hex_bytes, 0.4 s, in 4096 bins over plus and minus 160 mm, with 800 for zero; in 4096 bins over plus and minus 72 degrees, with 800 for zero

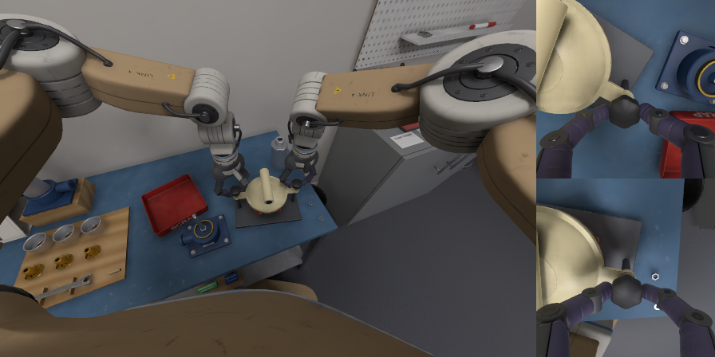R 91 479 336, 0 100 0, 97 0 25, 25, tips 0 -20 145, 0 22 145. L -103 477 310, 0 100 0, -76 0 -65, 26, tips 0 20 145, 0 -22 146. Base. Head 7 53. Camera 603, 0 80 60, 100 0 0

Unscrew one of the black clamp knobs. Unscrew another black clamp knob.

7F87FE7FF8027F955EDBE800614921800A9D9D27FD7FC7FE7FF800561D868009B48E88005A596C800800800800800
